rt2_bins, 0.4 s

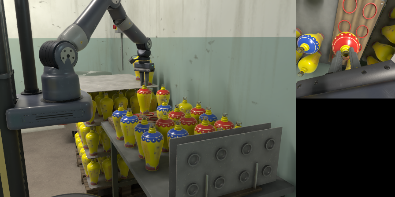R 518 290 246, 0 0 -100, -53 85 0, 20. Base. Camera 25 -1059 504, 35 91 -23, 93 -36 -1

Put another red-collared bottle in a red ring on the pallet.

0 164 181 119 127 128 138 255 128 128 128
